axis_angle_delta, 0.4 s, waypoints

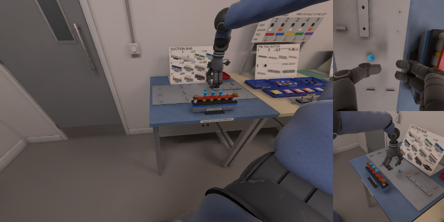R 607 -637 84, -2 0 -100, -93 38 1, 32, tips 0 -28 159, 15 26 160, -15 27 160. Base. Camera 129 -47 428, 69 -36 -63, -47 -88 0

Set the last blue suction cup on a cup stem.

position: 5.9 -2.9 -5.4; rotation: -0.35 -0.94 -0.01 0.9; gripper: 3.2; thumb: 0.0 0.0 0.1; index: 0.0 0.0 0.0; middle: 0.0 0.0 0.0
base: 0.0 0.0 0.0
